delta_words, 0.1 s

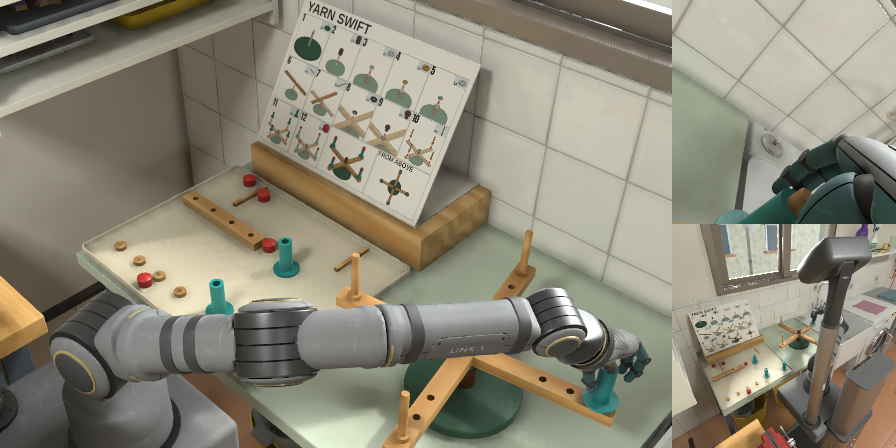R 359 840 761, 12 99 10, 92 -15 37, 38, tips 12 14 105, 18 64 105, 3 64 105. Base. Camera 991, 0 61 79, 100 0 0

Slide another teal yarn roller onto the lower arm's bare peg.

R up 28 open 1t500500500i500501500m500500500 B500500500
